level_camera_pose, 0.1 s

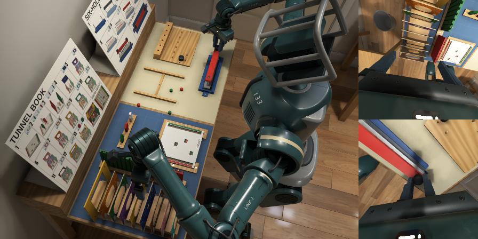R 217 1169 1136, -1 100 0, -62 -1 78, 25. L -54 984 425, 1 100 0, 26 0 97, 110. Base. Camera 2067, 3 84 54, 100 -4 0
R554792534499600500438499578025 L487746356501600500526500597110 B500500500

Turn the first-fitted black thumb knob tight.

R554792534499600499437500578000 L486746356
